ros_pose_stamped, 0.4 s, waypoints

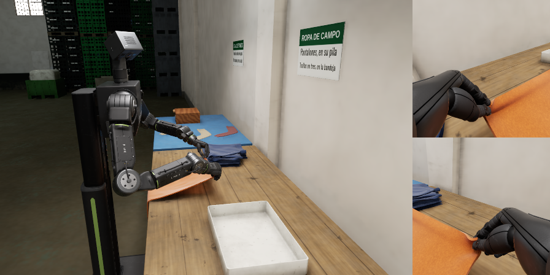R 460 -128 911, 8 58 -81, 97 15 21, 0, tips 13 36 105, 18 45 106, 2 43 107, -10 39 102, -23 39 92. L 457 134 910, 10 -58 -81, -97 13 -21, 0, tips 12 -31 105, 19 -43 106, 6 -42 106, -11 -38 103, -24 -39 92. Base. Camera 234 -1405 1470, 14 95 -28, 99 -15 -1
right_pose: {position: {x: 0.4597, y: -0.1283, z: 0.9106}, orientation: {x: -0.596, y: -0.741, z: -0.266, w: 0.158}}
right_gripper: {position: 0.0000}
right_thumb: {thumb_x: 0.0129, thumb_y: 0.0362, thumb_z: 0.1050}
right_index: {index_x: 0.0176, index_y: 0.0452, index_z: 0.1064}
right_middle: {middle_x: 0.0020, middle_y: 0.0428, middle_z: 0.1069}
right_ring: {ring_x: -0.0104, ring_y: 0.0387, ring_z: 0.1024}
right_little: {little_x: -0.0227, little_y: 0.0395, little_z: 0.0919}
left_pose: {position: {x: 0.4574, y: 0.1342, z: 0.9096}, orientation: {x: 0.602, y: -0.737, z: 0.266, w: 0.153}}
left_gripper: {position: 0.0000}
left_thumb: {thumb_x: 0.0124, thumb_y: -0.0312, thumb_z: 0.1051}
left_index: {index_x: 0.0188, index_y: -0.0428, index_z: 0.1058}
left_middle: {middle_x: 0.0057, middle_y: -0.0418, middle_z: 0.1062}
left_ring: {ring_x: -0.0107, ring_y: -0.0384, ring_z: 0.1026}
left_little: {little_x: -0.0235, little_y: -0.0394, little_z: 0.0921}
base: {forward: 0.0000, left: 0.0000, turn_left: 0.000}

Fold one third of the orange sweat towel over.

right_pose: {position: {x: 0.5005, y: -0.1291, z: 0.9083}, orientation: {x: -0.601, y: -0.739, z: -0.262, w: 0.157}}
right_thumb: {thumb_x: 0.0173, thumb_y: 0.0697, thumb_z: 0.0858}
right_index: {index_x: 0.0162, index_y: 0.0246, index_z: 0.0969}
right_middle: {middle_x: 0.0046, middle_y: 0.0302, middle_z: 0.0997}
right_ring: {ring_x: -0.0104, ring_y: 0.0386, ring_z: 0.1024}
right_little: {little_x: -0.0226, little_y: 0.0395, little_z: 0.0919}
left_pose: {position: {x: 0.4989, y: 0.1353, z: 0.9079}, orientation: {x: 0.604, y: -0.737, z: 0.262, w: 0.153}}
left_thumb: {thumb_x: 0.0176, thumb_y: -0.0661, thumb_z: 0.0859}
left_index: {index_x: 0.0150, index_y: -0.0229, index_z: 0.0957}
left_middle: {middle_x: 0.0040, middle_y: -0.0310, middle_z: 0.1000}
left_ring: {ring_x: -0.0106, ring_y: -0.0391, ring_z: 0.1025}
left_little: {little_x: -0.0235, little_y: -0.0393, little_z: 0.0920}
base: {forward: 0.0001, left: 0.0000, turn_left: 0.000}
